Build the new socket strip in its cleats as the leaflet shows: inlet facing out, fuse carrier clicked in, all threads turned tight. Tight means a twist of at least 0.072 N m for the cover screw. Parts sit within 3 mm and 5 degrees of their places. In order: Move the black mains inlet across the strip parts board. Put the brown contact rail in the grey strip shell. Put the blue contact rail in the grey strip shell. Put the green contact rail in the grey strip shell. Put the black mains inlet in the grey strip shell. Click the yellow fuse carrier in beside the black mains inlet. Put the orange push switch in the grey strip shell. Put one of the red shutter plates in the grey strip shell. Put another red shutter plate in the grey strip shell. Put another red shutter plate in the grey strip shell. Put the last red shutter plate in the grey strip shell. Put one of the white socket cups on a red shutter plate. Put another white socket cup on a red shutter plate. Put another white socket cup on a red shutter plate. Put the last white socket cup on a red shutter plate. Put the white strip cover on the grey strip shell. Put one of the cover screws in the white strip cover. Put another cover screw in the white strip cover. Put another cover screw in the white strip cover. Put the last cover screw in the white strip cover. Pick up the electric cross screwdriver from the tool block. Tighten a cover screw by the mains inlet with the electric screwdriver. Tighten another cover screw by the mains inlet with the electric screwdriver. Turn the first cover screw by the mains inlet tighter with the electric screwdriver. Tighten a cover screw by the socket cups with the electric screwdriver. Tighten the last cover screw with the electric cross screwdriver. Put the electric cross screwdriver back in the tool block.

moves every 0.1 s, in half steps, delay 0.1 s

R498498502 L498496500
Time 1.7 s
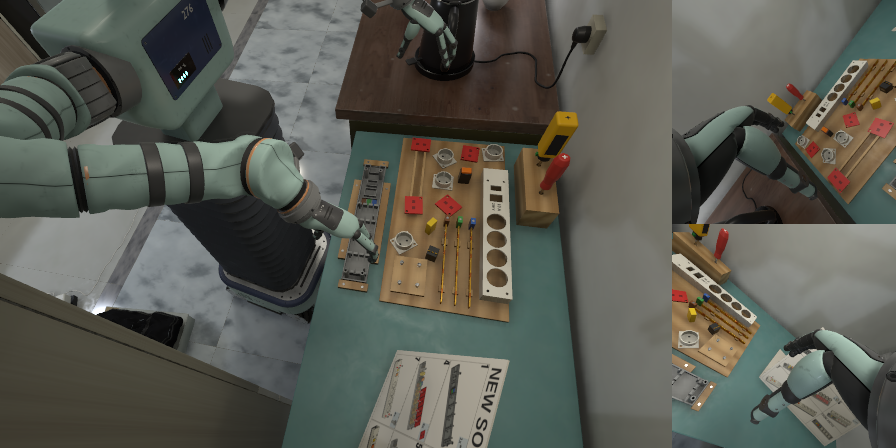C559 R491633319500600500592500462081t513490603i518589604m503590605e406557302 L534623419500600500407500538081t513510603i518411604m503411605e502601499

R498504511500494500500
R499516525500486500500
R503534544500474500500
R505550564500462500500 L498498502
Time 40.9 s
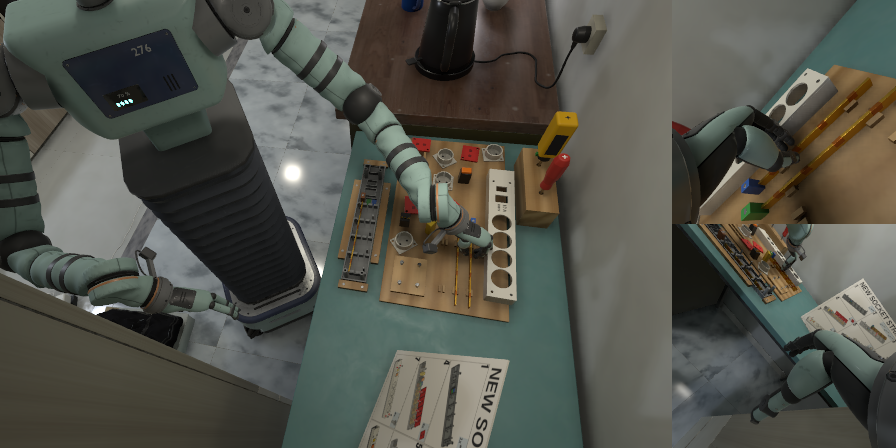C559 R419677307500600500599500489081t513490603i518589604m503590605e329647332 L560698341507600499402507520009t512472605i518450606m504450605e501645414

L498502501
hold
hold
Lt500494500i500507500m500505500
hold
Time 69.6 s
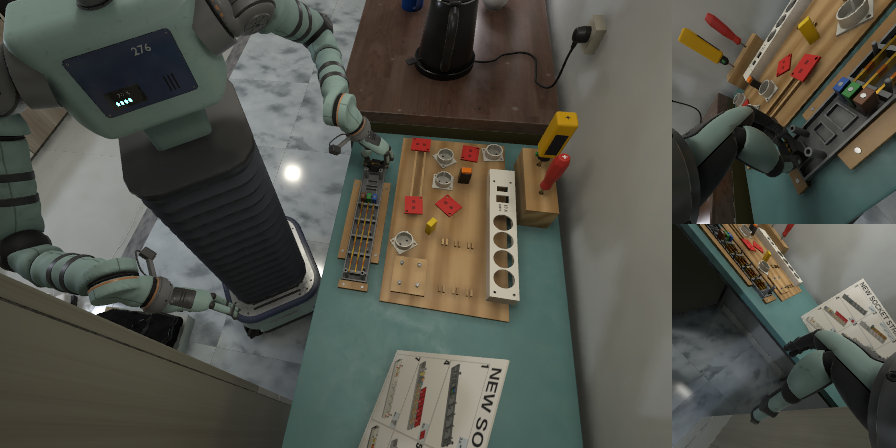C559 R419677307500600500599500489081t513490603i518589604m503590605e329647332 L509694409495599509402493520019t512477604i518446605m503445605e474643484

L494500506484500490500
L494500506484500488500
L495500504489502493500
hold
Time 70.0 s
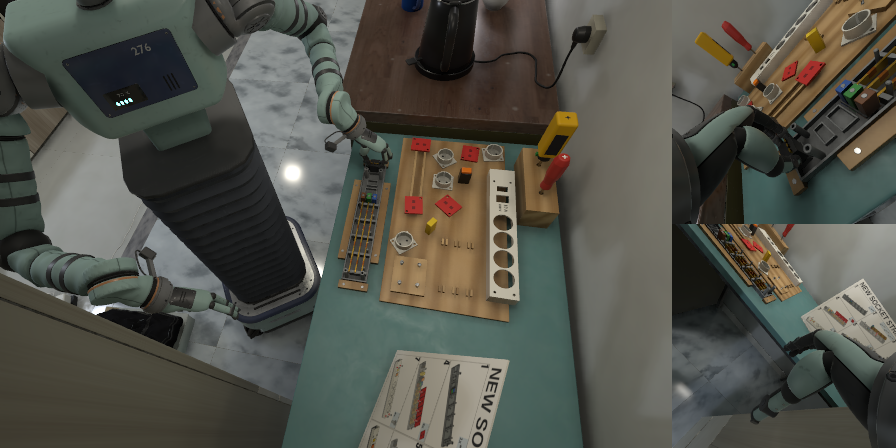C559 R419677307500600500599500489081t513490603i518589604m503590605e329647332 L509695410502600498402502521019t512477604i518445605m503445605e470640488

hold
hold
hold
L499500502498498501500
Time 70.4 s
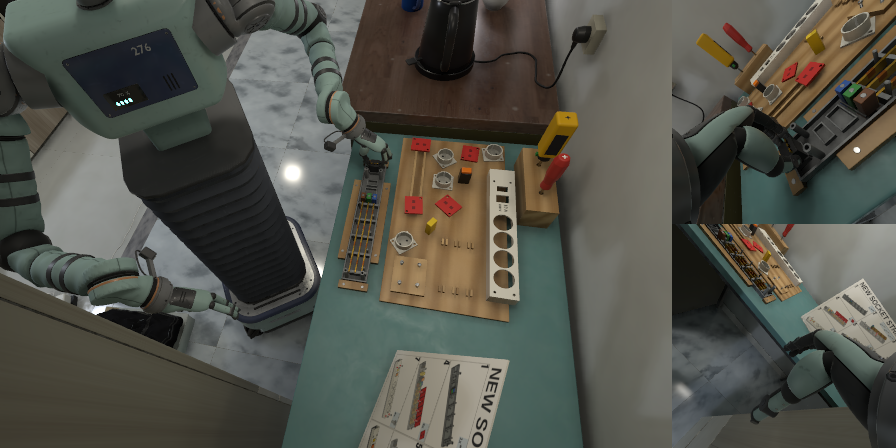C559 R419677307500600500599500489081t513490603i518589604m503590605e329647332 L509695410502600497402503521019t512477604i518445605m503445605e470640489

L499504502
L498504501499498502500
L498502501t501487496i500509497m501504499
L498500501t500496499i500503499m500501500
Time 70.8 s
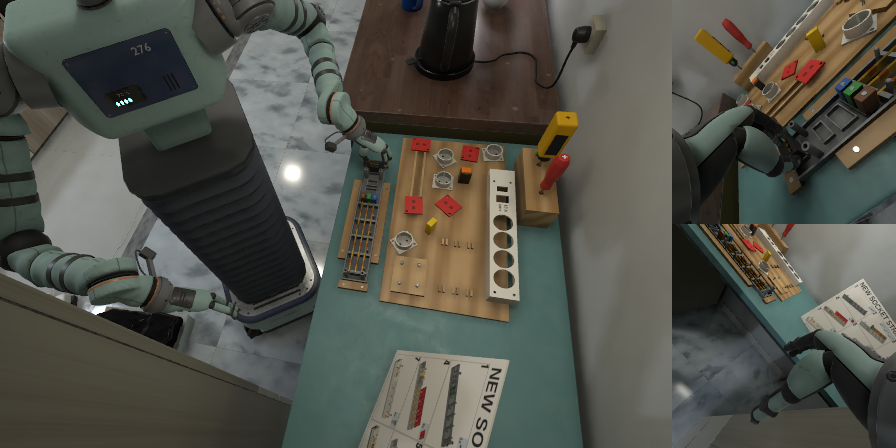C559 R419677307500600500599500489081t513490603i518589604m503590605e329647332 L509697410501600496402502520019t512477604i518445605m503445605e469640489

Lt500501500i500499500m500499500
Lt500501500i500499500
Lt500502500i500498500m500498500
Lt500502500i500498500m500498500
Lt500505500i500494500m500495500
Li500495500m500496500
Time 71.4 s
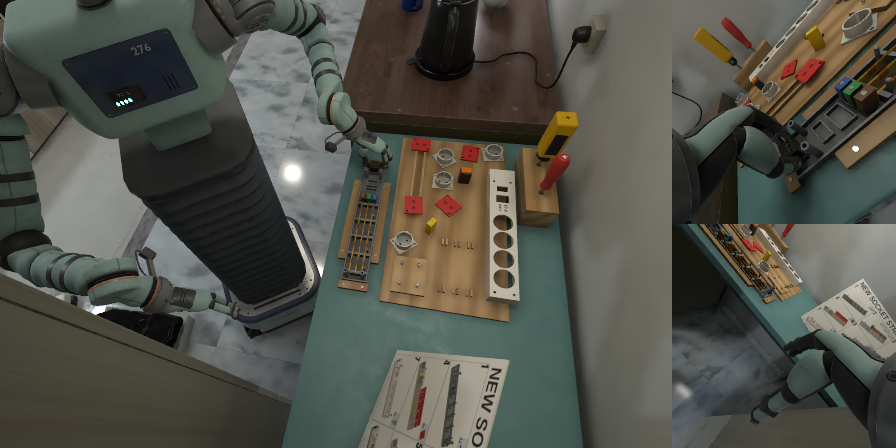C559 R419677307500600500599500489081t513490603i518589604m503590605e329647332 L509697410501600496402501520024t512479604i518443605m503442605e469640489

Li500497500
hold
hold
hold
L500476500t501497500i500503500m500502500
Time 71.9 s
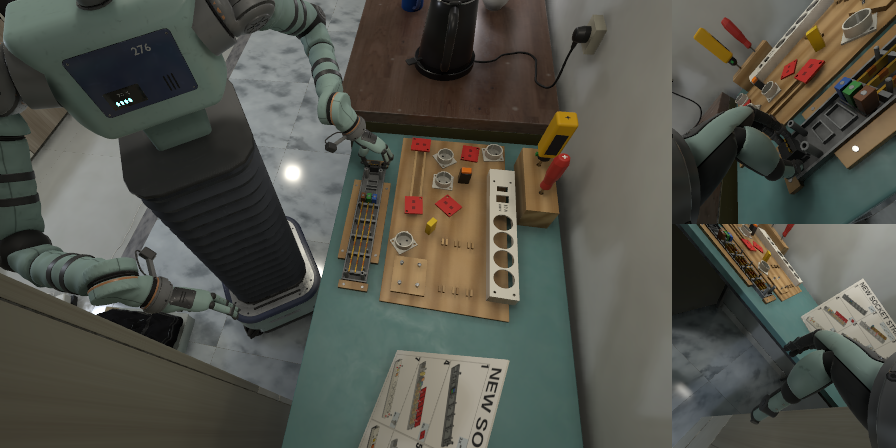C559 R419677307500600500599500489081t513490603i518589604m503590605e329647332 L509697410501600496402501520033t512484604i518438605m503438605e469640489

L501454496500502500500t501498500i500501500m501500500e514488504
L512442478500510500500t501492499i500505499m500502499e536488493
L527440456500516500500t500497500i500503500m500503500e556494477
L540460433502524499500t500495500i500504500m500502500e575498457
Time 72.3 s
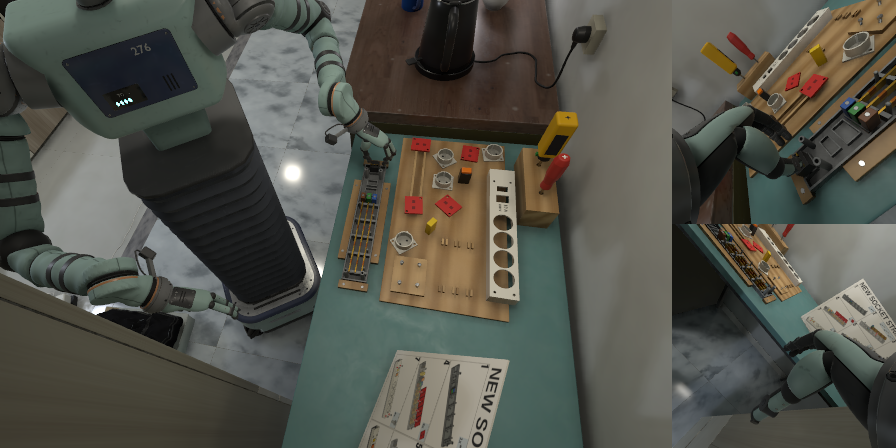C559 R419677307500600500599500489081t513490603i518589604m503590605e329647332 L511687407500600496403501525025t513479604i518442605m503440605e473638489

L550482416502530499500t500501501i500500501e585498441
L554492410502532499500t500498500i500502500e582494433
L554496410502534499500t500502501i500499500m500501501
L552496411502534499500t500501500
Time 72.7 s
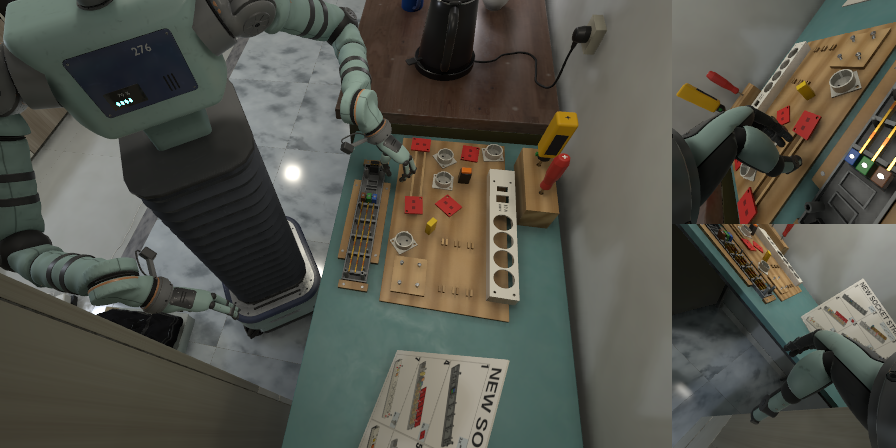C559 R419677307500600500599500489081t513490603i518589604m503590605e329647332 L522684389500600498411501546022t513477604i518444605m504441605e490637477

L552494411500532500500m500501500
L551494413500532500500
L548496418499530498500
L539498434499524498500
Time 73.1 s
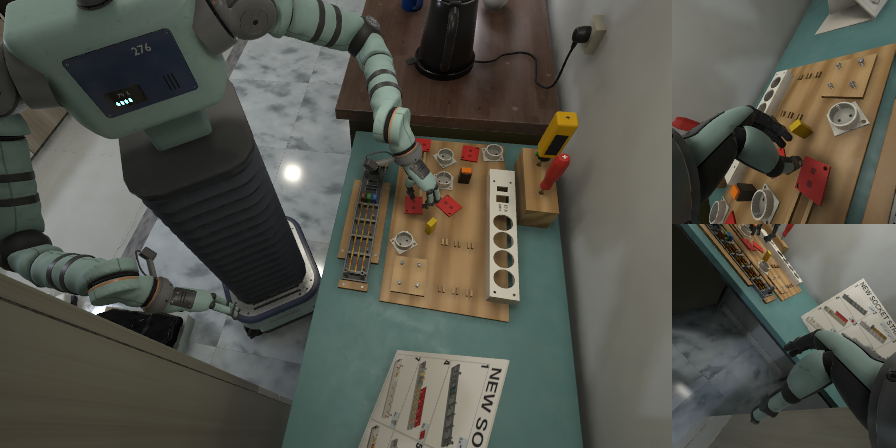C559 R419677307500600500599500489081t513490603i518589604m503590605e329647332 L534684369499600500425500566024t513479604i518442605m504443605e504635460

L526502455499518498500
L512508478499510498500
L502510493500504500500
L498508499
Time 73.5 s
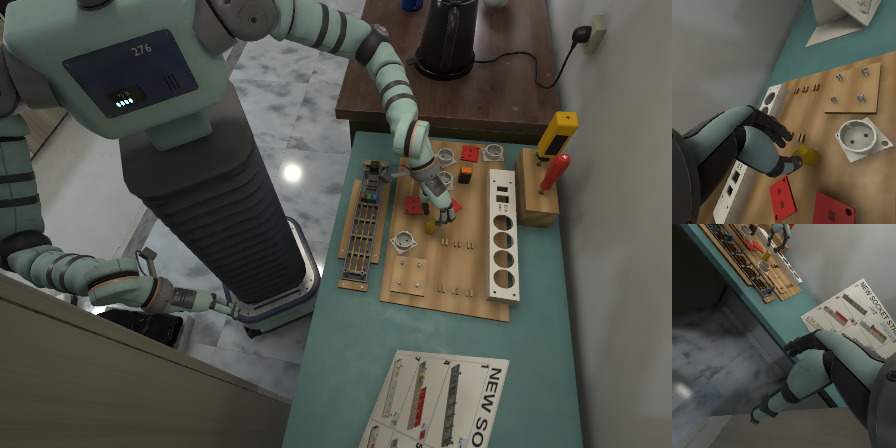C559 R419677307500600500599500489081t513490603i518589604m503590605e329647332 L539685360500600500433500574024t513479604i518442605m504443605e508634451

hold
L498500501
hold
hold
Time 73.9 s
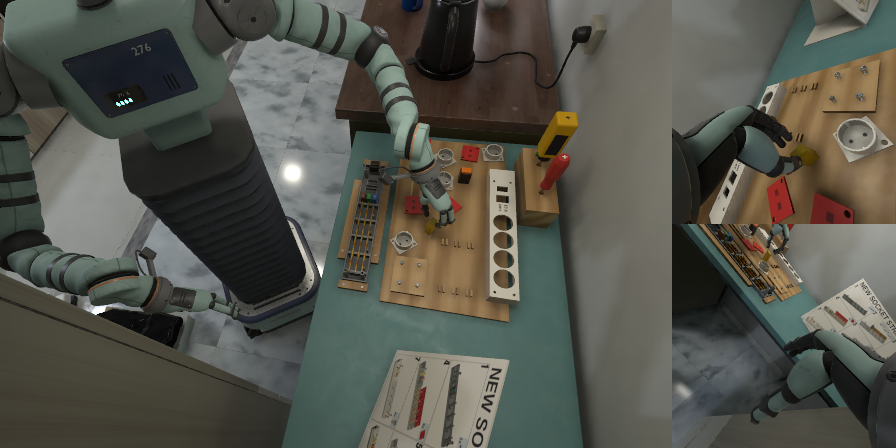C559 R419677307500600500599500489081t513490603i518589604m503590605e329647332 L540687360500600500433500574024t513479604i518442605m504443605e508635450

hold
L496506501
L496516501498498501500
L496518501
L498516501
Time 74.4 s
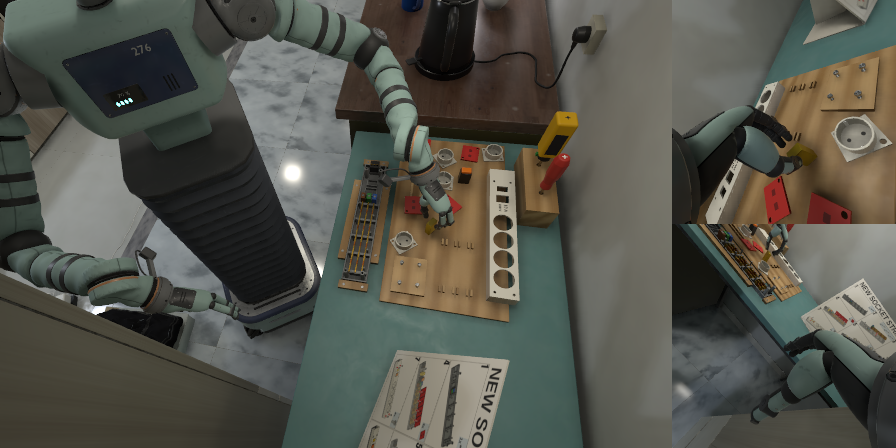C559 R419677307500600500599500489081t513490603i518589604m503590605e329647332 L539689360499600500433500574024t513479604i518442605m504443605e507636450

L498510501
L498504501
hold
hold
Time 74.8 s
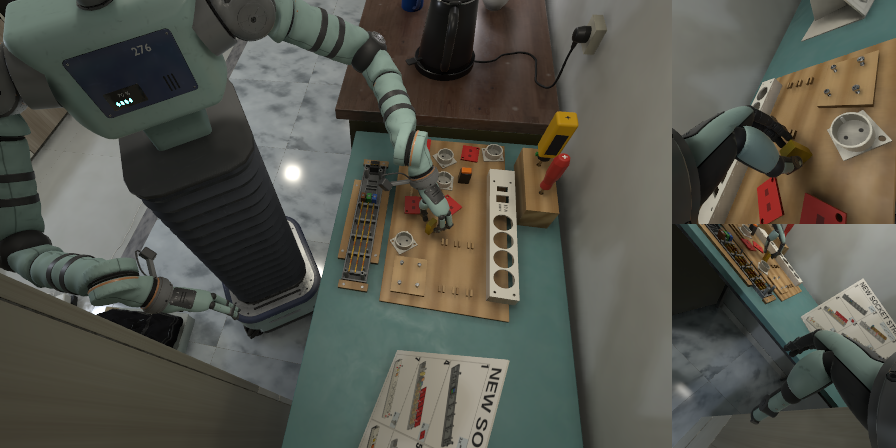C559 R419677307500600500599500489081t513490603i518589604m503590605e329647332 L539692360499600500433500574024t513479604i518442605m504443605e506638449

Lt500498500i500503500m500502500
Lt500496500i500505500m500505500
Lt500496500i500505500
Lt500496500i500506500m500505500
Lt500496500i500506500m500505500
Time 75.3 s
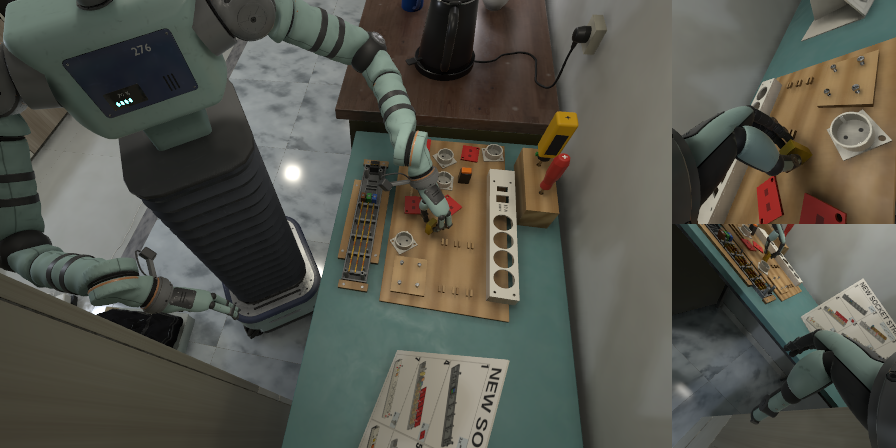C559 R419677307500600500599500489081t513490603i518589604m503590605e329647332 L539692360499600500433500574016t513476604i518447605m504446605e506638449

Li500505500m500505500
Lt500498499i500502499m500500499
Lt501492498i499505498m500501499
Lt501485495i499509496m500503498
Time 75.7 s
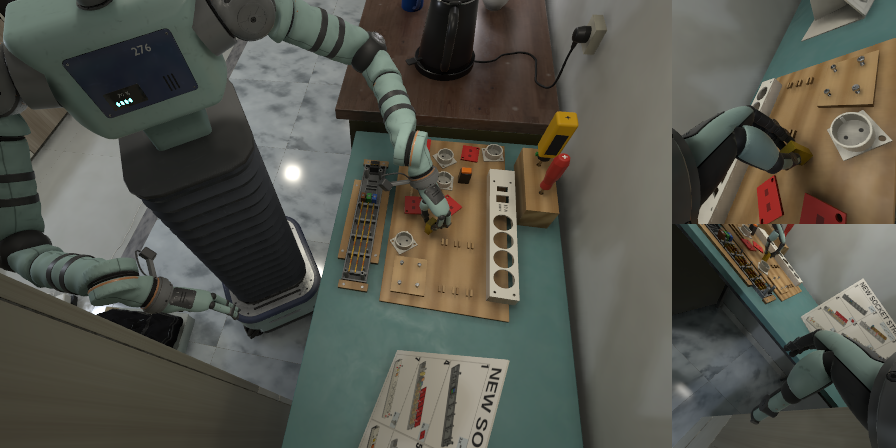C559 R419677307500600500599500489081t513490603i518589604m503590605e329647332 L539692360499600500433500574011t513474605i518451606m504450605e506638449

Lt501484495i499510496m500505498
Li500511496
Lt502485495m500505498
hold
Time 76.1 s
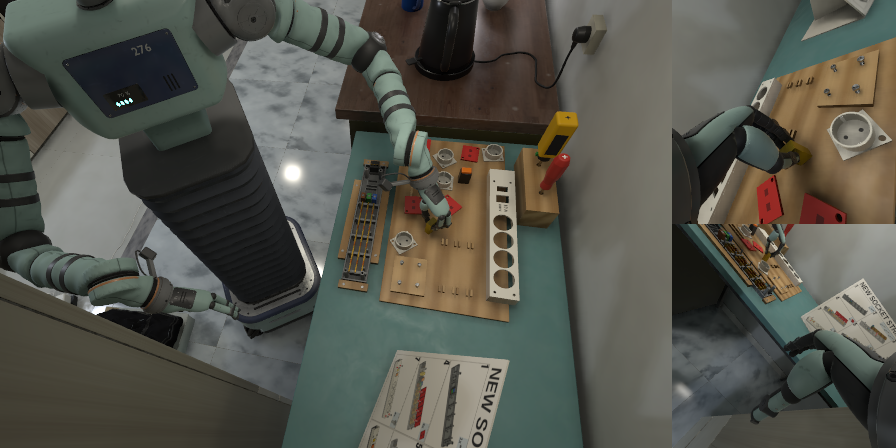C559 R419677307500600500599500489081t513490603i518589604m503590605e329647332 L539692360499600500433500574009t513472604i518451605m503450605e506638449

hold
L493478504500502500500
L487462512500508500500
L467466537503526503500
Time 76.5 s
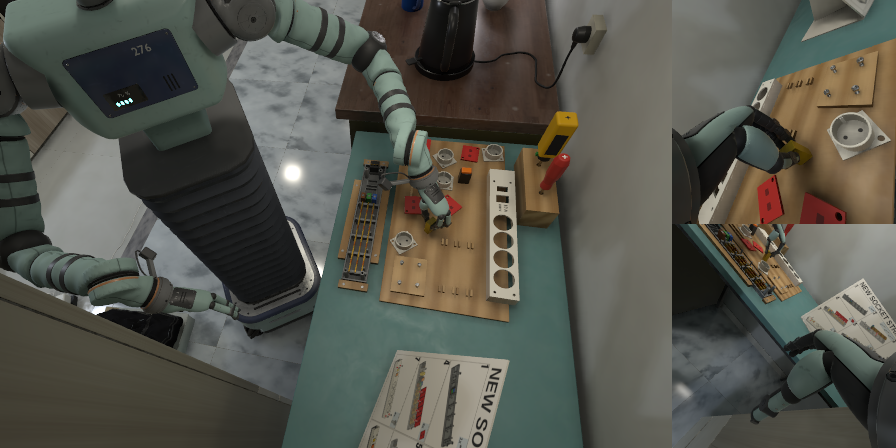C559 R419677307500600500599500489081t513490603i518589604m503590605e329647332 L539691360499600500433500574009t513473604i519451605m503450605e507637450

L448478562504544507500
L435490574505552511500
L432496579507554510500
L430498578509556510500
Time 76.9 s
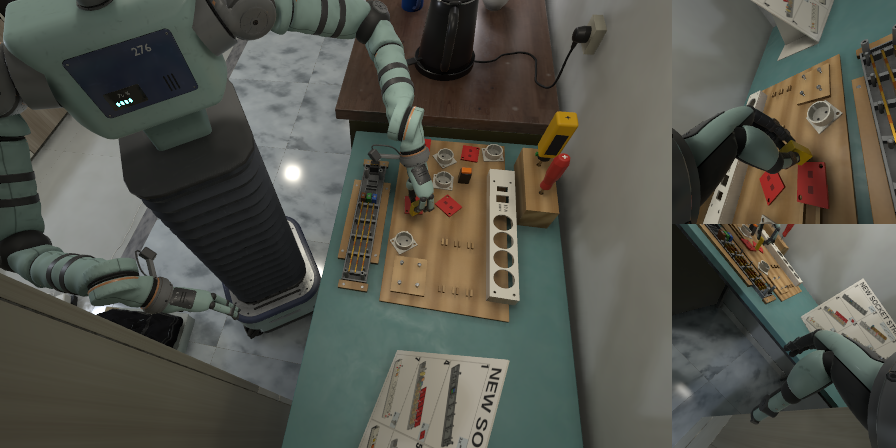C559 R419677307500600500599500489081t513490603i518589604m503590605e329647332 L529686372496600503457495590009t513473604i519451605m503450605e509625463

L429498576509556510500e505422538
L433498575509554508500e499436532
L437498569511552507500e497448526
L450502555508540506500e498468513
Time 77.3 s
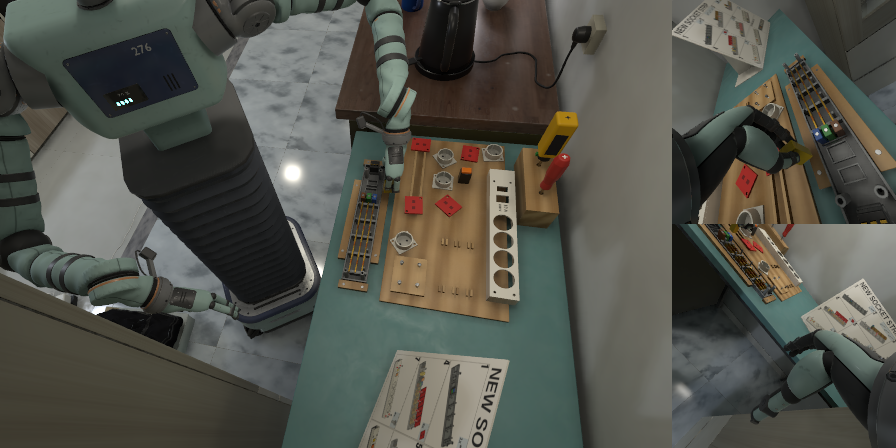C559 R419677307500600500599500489081t513490603i518589604m503590605e329647332 L514686389493599512497488599009t513473604i519451605m503450605e510609472

L465508538506526505500e497488509
L481510520502514501500
L492510509502506499500
L497508503
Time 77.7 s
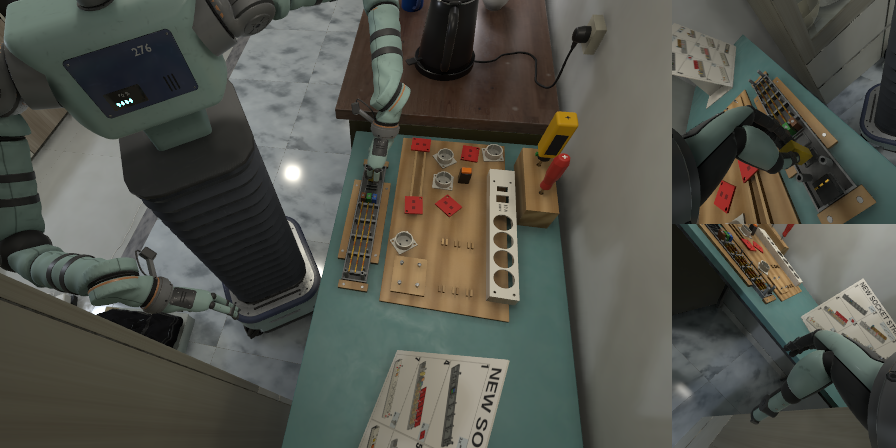C559 R419677307500600500599500489081t513490603i518589604m503590605e329648332 L507688398494598517519484597009t513473604i519451605m503450605e509605475

L496504501
hold
hold
hold
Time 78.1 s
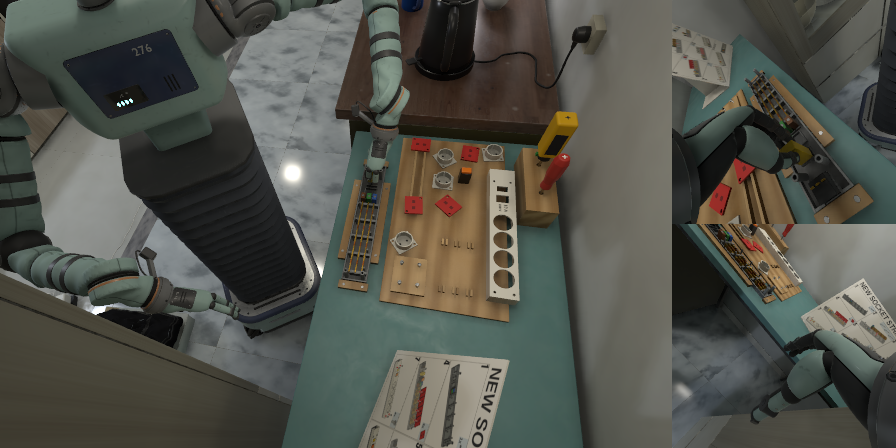C559 R419677307500600500599500489081t513490603i518589604m503590605e329647332 L507690398494598518520483597009t513473604i519451605m503450605e509606474

L498498501498498501500
L496502499496494501500
L496502499
L496502501
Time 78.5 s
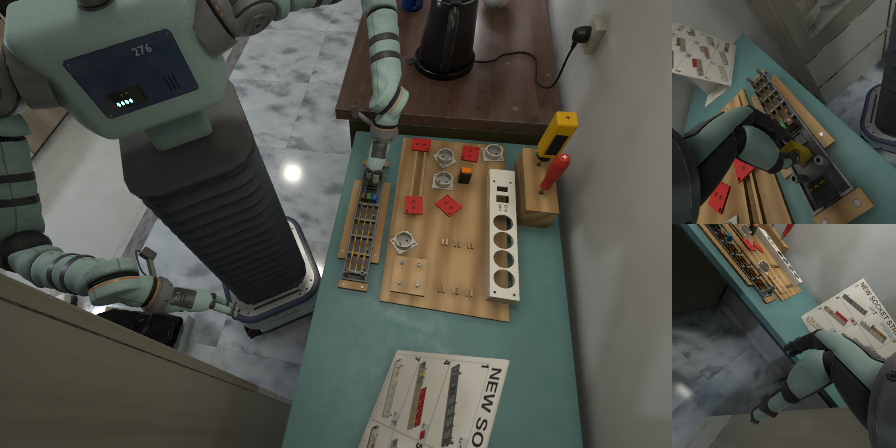C559 R419677307500600500599500489081t513490603i518589604m503590605e329648332 L506691398493598516517485597009t513473604i519451605m503450605e508607475

hold
L498498499
L499498498
Lt503484494
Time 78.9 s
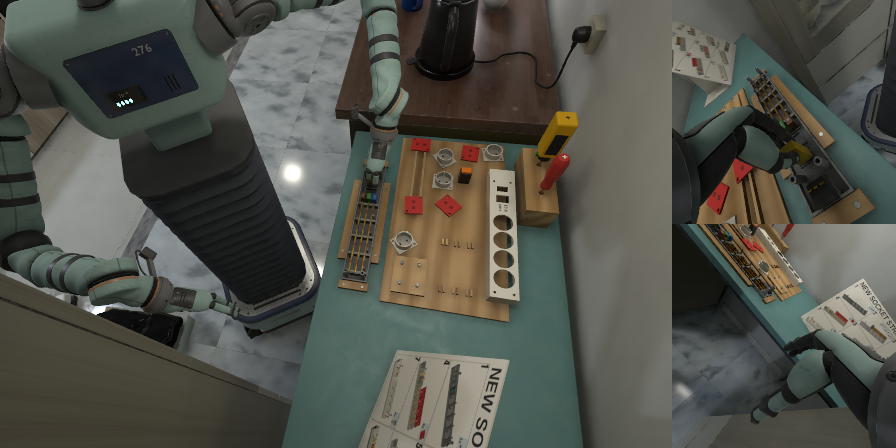C559 R419677307500600500599500489081t513490603i518589604m503590605e329648332 L506691397493598516517485597009t513473604i519451605m503450605e508608475

L497496503491500497500
L494496508482502495500
L493498512477502492500
L492498515474500491500
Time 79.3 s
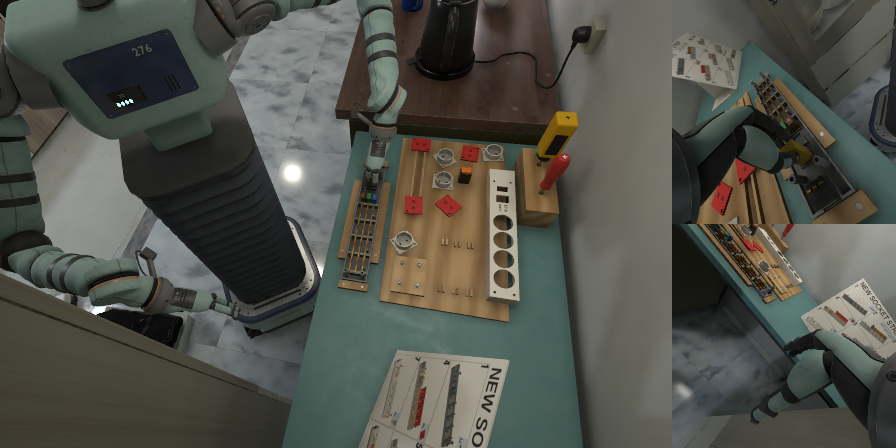C559 R419677307500600500599500489081t513490603i518589604m503590605e329648332 L506691398495600507518493598009t513472604i519451605m503450605e505609478

L495498510483500493500
hold
hold
hold
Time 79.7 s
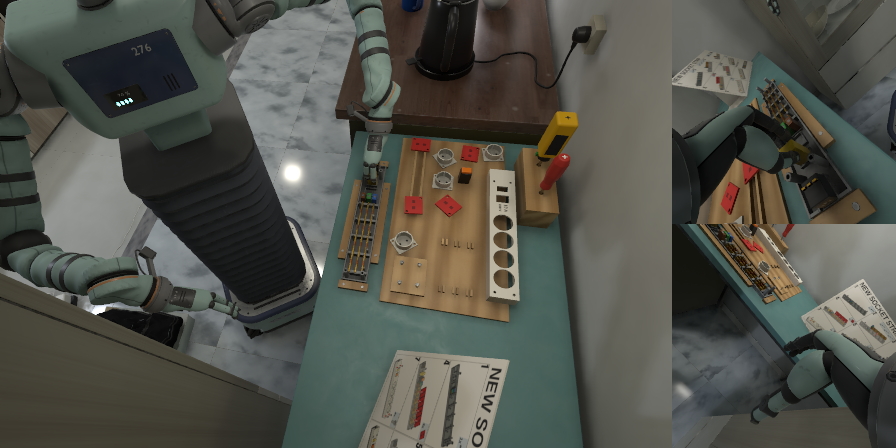C559 R419677307500600500599500489081t513490603i518589604m503590605e329648332 L506691399500600497518503598009t513472604i519451605m503450605e500612484

hold
L498492501
L496488501
L496488501
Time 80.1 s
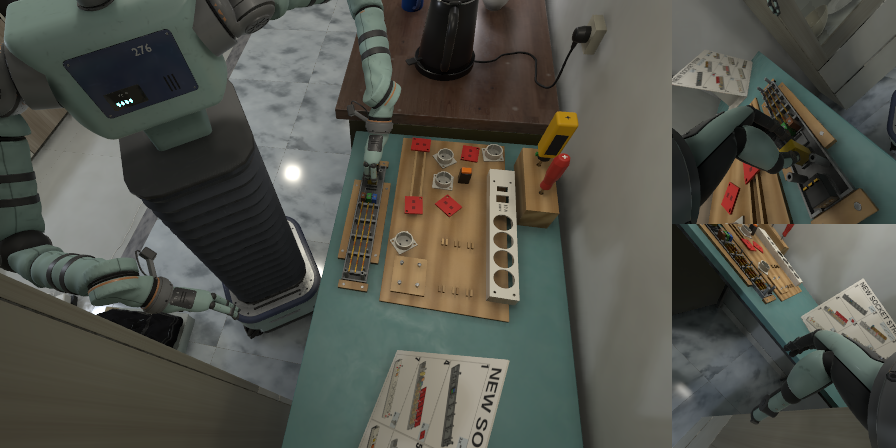C559 R419677307500600500599500489081t513490603i518589604m503590605e329648332 L506691399500600498518502598009t513472604i519451605m503450605e500611484

L498490501
hold
hold
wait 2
L498496494512500507500
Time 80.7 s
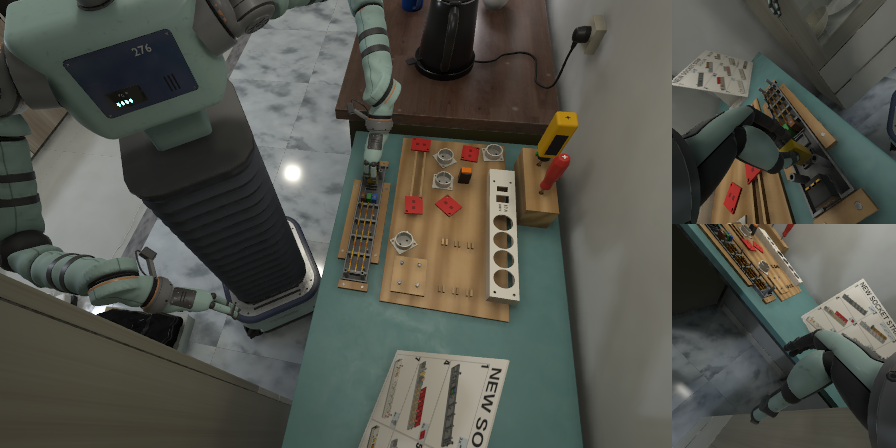C559 R419677307500600500599500489081t513490603i518589604m503590605e329648332 L506690399500600498518502598009t513472604i519451605m503450605e500610484

L501496489525502513500
L503496491524502511500
L502496493516500506500t502485495i498512495m501505498
L499500498509500502500
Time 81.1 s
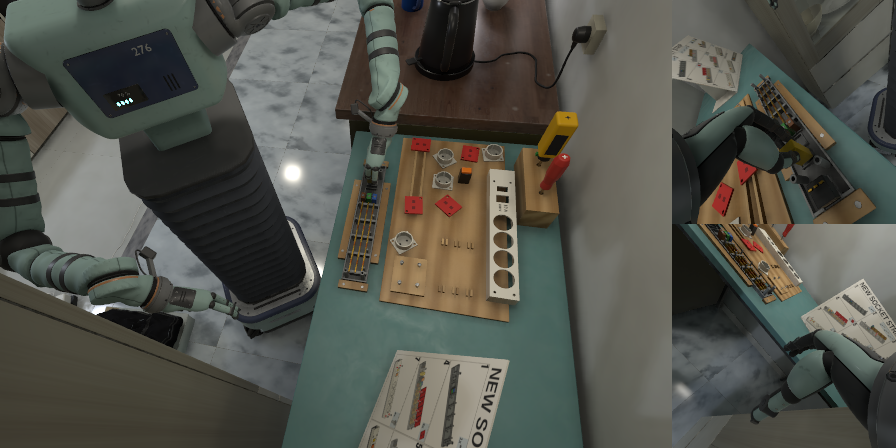C559 R419677307500600500599500489081t513490603i518589604m503590605e329648332 L506690398493599511519490598009t513472604i519451605m503450605e507607477

L496502501502500501500
L497502503
L499502502
hold
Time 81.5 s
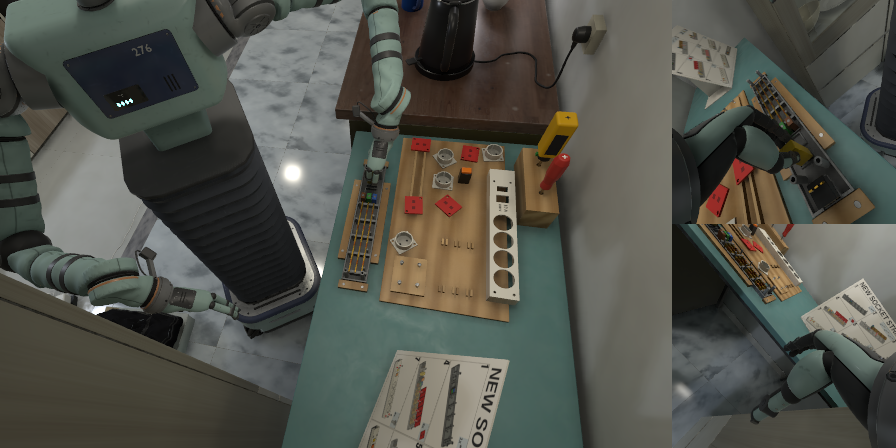C559 R419677307500600500599500489081t513490603i518589604m503590605e329648332 L506691398491599515519487597009t513472604i517451605m504450605e508607475

L498498499
L499498498
hold
L497496503491502497500
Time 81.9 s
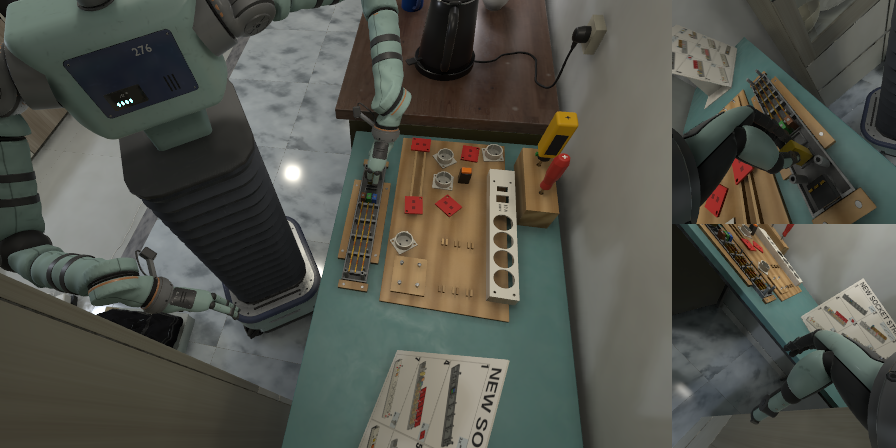C559 R419677307500600500599500489081t513490603i518589604m503590605e329648332 L507691397491599515519487597009t513472604i517451605m504450605e508608475

L494498508481502493500
L491498513477500492500
L493498512474500491500
L496498507483500493500
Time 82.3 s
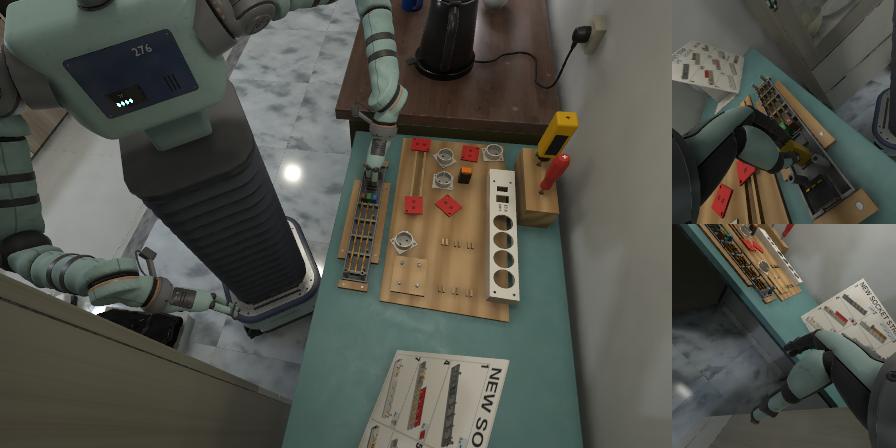C559 R419677307500600500599500489081t513490603i518589604m503590605e329648332 L506691398495600504519498598009t513472604i517451605m504451605e503610480

L497498503
Lt501485495i500511496m500504499
L498498501
hold
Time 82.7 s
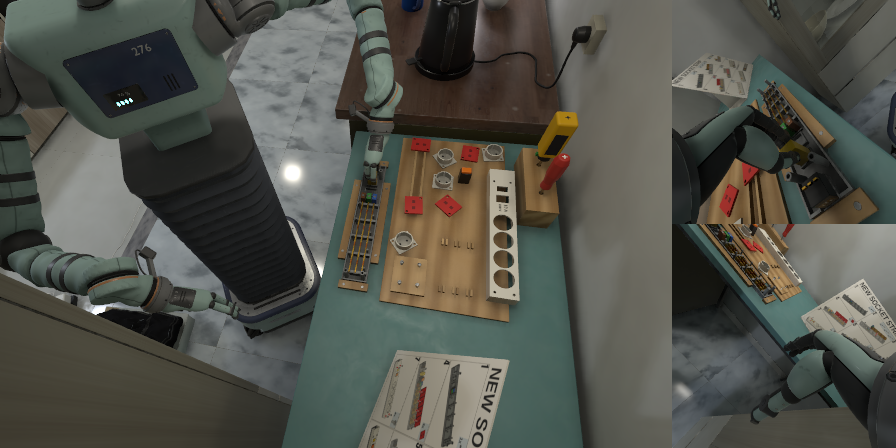C559 R419677307500600500599500489081t513490603i518589604m503590605e329648332 L506692399498600496519504598009t513472604i517451605m504450605e500612484

Lt501481493i499513495m500505498
L496504501t503472487i498519491m500509496
L496510501500502500500t503471486i498521490
L498512501t504470485m500511495
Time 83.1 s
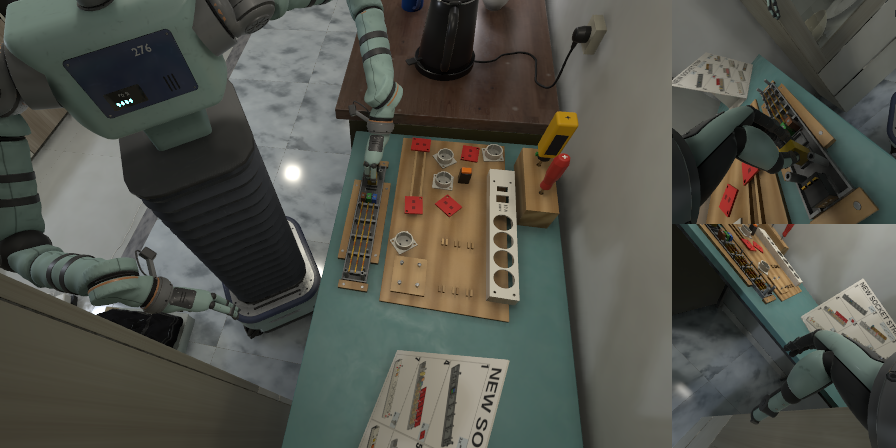C559 R419677307500600500599500489081t513490603i518589604m503590605e329648332 L506692399498600496519504598008t513472604i519451605m504450605e500612484

L498514501i496521489
L499518502
L501518502499502498500t504472486i497521490
L499516502t504473487i498519491m500510496
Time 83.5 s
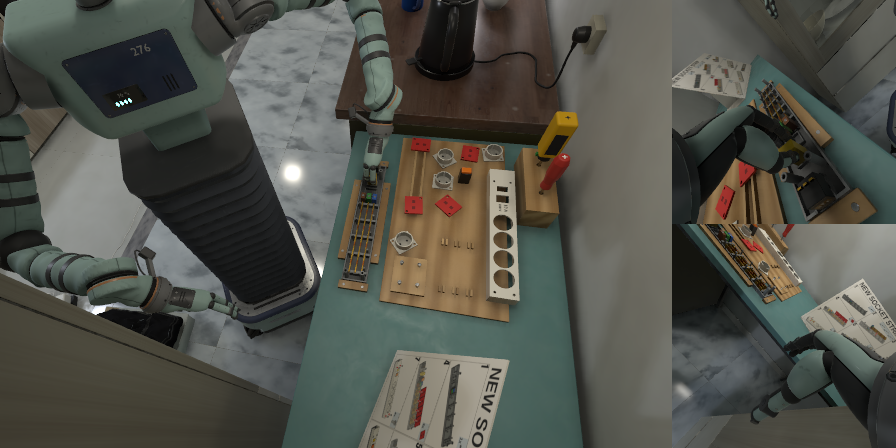C559 R419677307500600500599500489081t513490603i518589604m503590605e329647332 L506694399498600496520504598008t513472604i519452605m504451605e499614484

hold
hold
hold
L500510500
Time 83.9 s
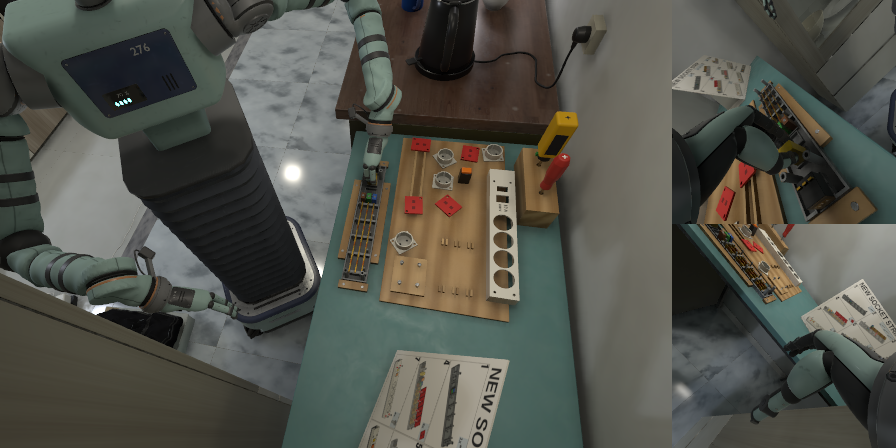C559 R419677307500600500599500489081t513490603i518589604m503590605e329648332 L506694399499600495521505598008t512472604i516452605m502451605e499614484

L501504502
L501500502
L500496500
L500496500
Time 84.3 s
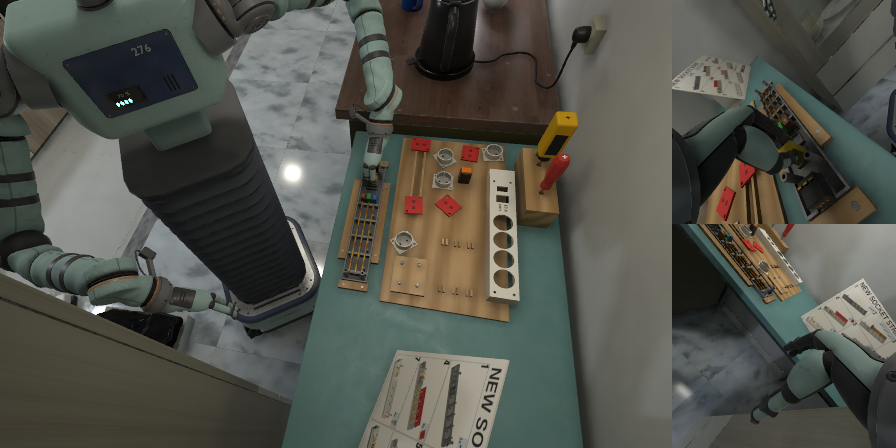C559 R419677307500600500599500489081t513490603i518589604m503590605e329648332 L506693399499600496521504598008t512472604i516452605m502451605e499613484

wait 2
Lt504474488
L500498500t503480492i501514494m501507496
Lt501493498i501505498m500502499
Lt500501500i499500500m500499500
Lt500501500i499499500m500499500
